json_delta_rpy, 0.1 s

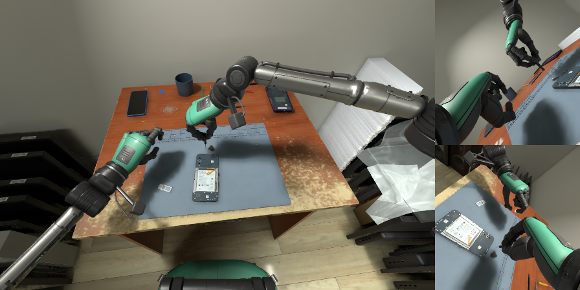R 484 39 853, 9 -7 -99, -1 100 -8, 0, tips 13 38 124, 21 48 122, 4 54 123, -9 33 67, -19 34 62. L 480 174 830, 73 -26 -63, -52 38 -76, 10, tips 17 -29 107, 18 -65 108, 6 -43 74, -10 -40 66, -21 -40 60. Base. Head 0 44. Camera 148 0 1258, 60 0 -80, 0 -100 0

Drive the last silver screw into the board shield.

{"right": {"position": {"x": -7.2, "y": -6.1, "z": 0.1}, "rotation": {"roll": 0.2, "pitch": -0.1, "yaw": 10.3}}}
